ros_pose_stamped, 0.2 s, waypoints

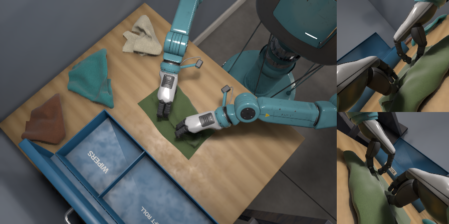R 623 -133 871, 37 20 -91, 80 43 42, 12, tips 15 34 124, 21 61 125, 4 61 125. L 631 -42 873, 37 -20 -91, -80 43 -42, 13, tips 15 -32 124, 21 -60 125, 4 -60 125. Base. Camera 821 64 1773, -21 -20 -96, -70 72 1
right_pose: {position: {x: 0.6231, y: -0.1328, z: 0.8708}, orientation: {x: 0.501, y: 0.838, z: 0.187, w: 0.108}}
right_gripper: {position: 0.0120}
right_thumb: {thumb_x: 0.0155, thumb_y: 0.0336, thumb_z: 0.1239}
right_index: {index_x: 0.0212, index_y: 0.0606, index_z: 0.1253}
right_middle: {middle_x: 0.0042, middle_y: 0.0607, middle_z: 0.1253}
left_pose: {position: {x: 0.6313, y: -0.0422, z: 0.8733}, orientation: {x: -0.502, y: 0.837, z: -0.187, w: 0.108}}
left_gripper: {position: 0.0128}
left_thumb: {thumb_x: 0.0150, thumb_y: -0.0324, thumb_z: 0.1245}
left_index: {index_x: 0.0209, index_y: -0.0603, index_z: 0.1253}
left_middle: {middle_x: 0.0041, middle_y: -0.0601, middle_z: 0.1253}
base: {forward: 0.0000, left: 0.0000, turn_left: 0.000}

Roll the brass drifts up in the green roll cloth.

right_pose: {position: {x: 0.6286, y: -0.1333, z: 0.8678}, orientation: {x: 0.501, y: 0.838, z: 0.187, w: 0.110}}
right_gripper: {position: 0.0150}
right_thumb: {thumb_x: 0.0138, thumb_y: 0.0308, thumb_z: 0.1247}
right_index: {index_x: 0.0211, index_y: 0.0610, index_z: 0.1256}
right_middle: {middle_x: 0.0042, middle_y: 0.0607, middle_z: 0.1251}
left_pose: {position: {x: 0.6360, y: -0.0427, z: 0.8698}, orientation: {x: -0.502, y: 0.837, z: -0.186, w: 0.109}}
left_gripper: {position: 0.0148}
left_thumb: {thumb_x: 0.0141, thumb_y: -0.0306, thumb_z: 0.1246}
left_index: {index_x: 0.0208, index_y: -0.0597, index_z: 0.1247}
left_middle: {middle_x: 0.0041, middle_y: -0.0602, middle_z: 0.1255}
base: {forward: 0.0001, left: 0.0000, turn_left: 0.000}
